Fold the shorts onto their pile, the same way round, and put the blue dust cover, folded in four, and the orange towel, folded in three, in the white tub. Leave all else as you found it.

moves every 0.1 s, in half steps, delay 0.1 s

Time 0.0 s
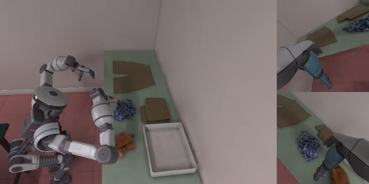C543 R464795509500600500591500542119t521486652i530630654m506630655e468772390 L387798609500600501409501457119t521514652i530370654m506370654e276805641

hold
R500496500 L500496500
R497486499e508512512 L499486498e492480497
R497474499e511514517 L497474499e487464493
R499464498e508502516 L497464499e483450493
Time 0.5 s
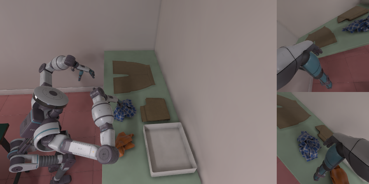C543 R463792509500600500591500542119t521486652i530630654m506630655e469772391 L387796609501600501409501458119t521514652i530370654m506370654e275803641

R499456498e503492514 L497456499e477434489
R497448499e502484517 L499448498e470416486
R498444501499500498500e499478516 L499444498501500497500e467406483
R500448500e497474513 L500446500e472416485
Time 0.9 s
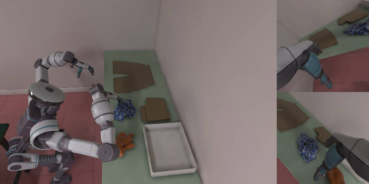C543 R463782508500600500591500542119t521486652i530630654m506630655e470771394 L386786609501600501409501458119t521514652i530370654m506370654e269787638

R500456500e496474506 L503454501e482432491
R501456502500500500500e496474506 L503456501e484430490
R501456502e496472506 L502456499e483430488
R500464500e496476504 L500464500e487442491
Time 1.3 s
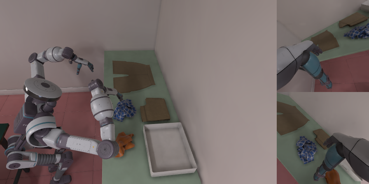C543 R463771508500600500591500542119t521486652i530630654m506630655e469765396 L387775609501600501409501458119t521514652i530370654m506370654e263768635

R500464500e496478504 L500464500e487446493
R501456502e496474506 L501456502e486434489
R500456500e496472506 L500456500e486430489
R500460500e496474506 L500458500e489436492
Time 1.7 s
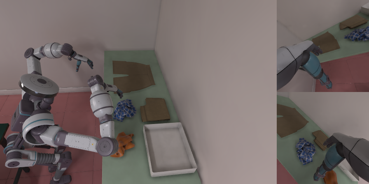C543 R463762508500600500591500542119t521486652i530630654m506630655e468759398 L387766609501600501409502458119t521514652i530370654m506370654e260754633

R503460501e496474506 L500458500e491438491
R503456501e497474508 L503456501e491436491
R500456500e498476510 L503456501498500501500e491434491
R500458500e499478512 L500458500e493438490
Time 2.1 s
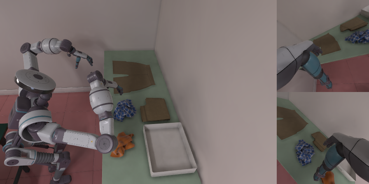C543 R463753508500600500591500542119t521486652i530630654m506630655e467753400 L387757609501600501409501458119t521514652i530370654m506370654e257739631

R501464502e500484513 L500462500e494448492
R501468502e500490513 L501468502e496456496
R501478502e498492510 L501476502e496462497
R503488501e499504512 L501488502e499476498
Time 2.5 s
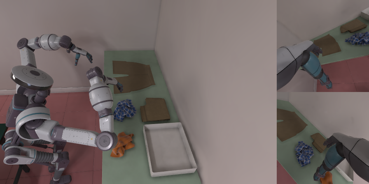C543 R463745509500600500591500542119t521486652i530630654m506630655e467750403 L387749609501600501409501458119t521514652i530370654m506370654e256727629

Re501512511 Le499492498
hold
R500498500
hold
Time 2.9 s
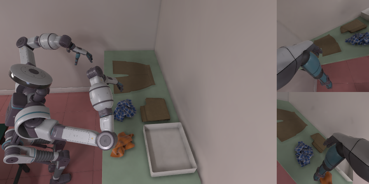C543 R464745509500600500591500542119t521486652i530630654m506630655e467751404 L387748610501600501409501458119t521514652i530370654m506370654e255724629

hold
hold
R500500500501500502500 B502502500
B504506500
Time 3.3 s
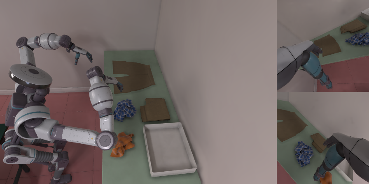C543 R464745509500600500591500542119t521486652i530630654m506630655e467751404 L387748610501600501409501458119t521514652i530370654m506370654e255724629

B506509500
B509512500
B511515500
B513518500
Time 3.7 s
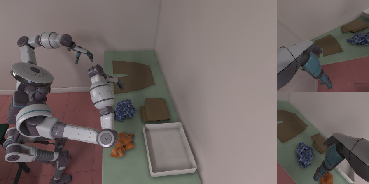C543 R465745514500600501591500542119t521486652i530630654m506630655e468751408 L388748615501600501409501458119t521514652i530370654m506370654e256724633

B515521500
L501500502 B517523500
B518525499
B520528499
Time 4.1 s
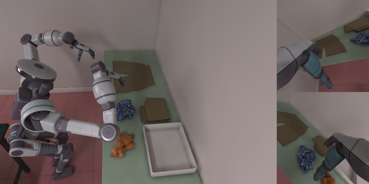C543 R467745525500600501591500542119t521486652i530630654m506630655e470751419 L390748626501600501409501458119t521514652i530370654m506370654e258723643

B522530500
B523532500
B524534500
B525536500
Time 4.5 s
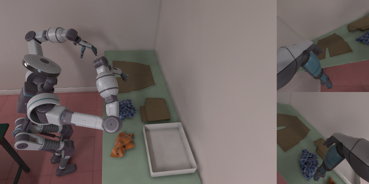C543 R470745541500600501591500541119t521486652i530630654m506630655e473751434 L394748642501600501409501458119t521514652i530370654m506370654e261723659

B526537500
B527537499
B528538499
B529539500
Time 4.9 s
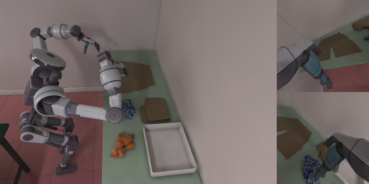C543 R474745560500600500591500541119t521486652i530630654m506630655e476751453 L397748661501600501409501458119t521514652i530370654m506370654e265723678

B529540500
B528540500
B528540499
B528539500
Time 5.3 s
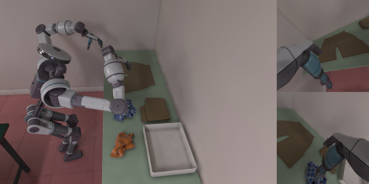C543 R478745581500600500591500541119t521486652i530630654m506630655e481751474 L402748682501600501409501458119t521514652i530370654m506370654e269723699

B528538500
B527537500
B527536499
B526535499
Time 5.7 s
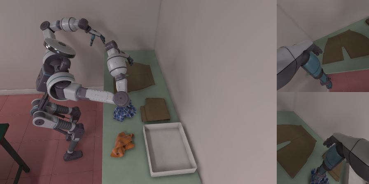C543 R482745601500600500591500541119t521486652i530630654m506630655e484751494 L406748702501600501409501458119t521514652i530370654m506370654e273723719

B524534500
B522532500
B521530500
B520528500
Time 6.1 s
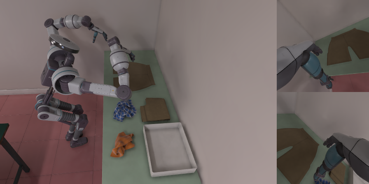C543 R485745618500600500591500541119t521486652i530630654m506630655e488751511 L409748719501600500409501458119t521514652i530370654m506370654e277723737

B519525500
B517523499
B514520499
B512517500
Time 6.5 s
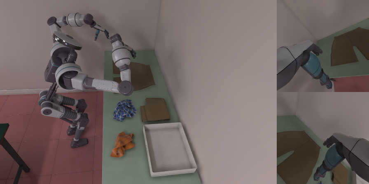C543 R488745631500600500591500541119t521486652i530630654m506630655e491751525 L412748732501600500409501458119t521514652i530370654m506370654e280723751

L498498496 B510514501
B508512500
B506509500
B504505500
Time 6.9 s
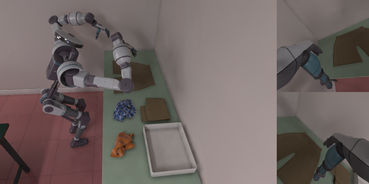C543 R489745638500600500591500541119t521486652i530630654m506630655e492751533 L413748739501600500409501458119t521514652i530370654m506370654e281723758

B502502500
hold
hold
hold
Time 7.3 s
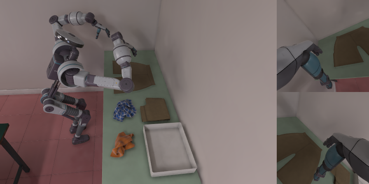C543 R490745639500600500591500541119t521486652i530630654m506630655e492751534 L414748740501600501409501458119t521514652i530370654m506370654e282723760

hold
R511512504t500501500i500499500m500499500e496490484
R522524504500502500500t500504501i500498501e493480468
R535536503500506500500t500501500i500497501m500499500e490476462
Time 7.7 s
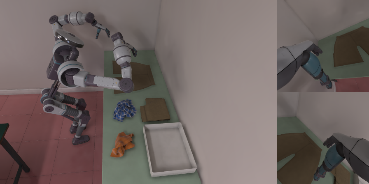C543 R491746639500600500591500541119t521487652i530628654m506630654e492750533 L414748740501600500409501458119t521514652i530370654m506370654e282723760

R545546504500506500500t500502501i500496501m500496500e488474454
R551558508500506500500t500504501i500495500m500495500e487472457
R555564508502508499500t500506501i500496500m500495500e491494469
R560566508502508499500t500506500i500496499m500495500e496520484
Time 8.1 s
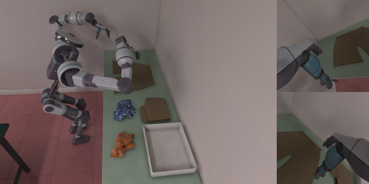C543 R501757641499600499593501536112t522491653i530623655m506625654e490744525 L414748740501600501409501458119t521514652i530370654m506370654e282723760

R561568510502508499500t500504500i500495500m500495500
R561568510502508499500t500504500i500495500m500495500
R560566508502508499500t500505500i500495500m500495500
R560566508500508500500i500495500m500495500
